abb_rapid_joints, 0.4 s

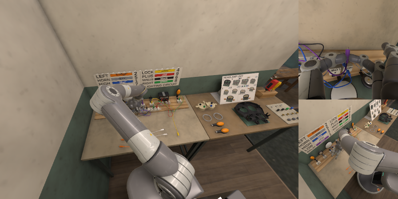R joints -31 62 -54 99 -74 -79 58, 657 19 92, 14 35 -93, 9 93 37, 4, tips 0 -16 159, 30 95 176, 0 11 161, -30 94 176. Torso joints 867. Base. Camera 14 124 889, 64 -29 -71, -41 -91 0
MoveAbsJ [-30.6,62.4,-54.3,99.0,-74.0,-79.2,58.1], vmax, fine, tool0;
g_MoveTo 4.0;
Set_thumb [0.0,-16.3,158.8];
Set_index [30.3,94.6,176.3];
Set_middle [0.0,11.0,161.3];
Set_ring [-30.3,94.1,176.5];
Set_torso [867.2];
Set_base [0.0,0.0,0.0];

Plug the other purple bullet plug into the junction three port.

MoveAbsJ [-27.0,63.8,-56.4,103.0,-57.6,-81.9,15.2], vmax, fine, tool0;
g_MoveTo 0.0;
Set_thumb [0.0,-0.3,147.7];
Set_index [30.3,95.0,176.3];
Set_middle [0.0,-16.0,141.3];
Set_ring [-30.3,94.0,176.5];
Set_torso [866.0];
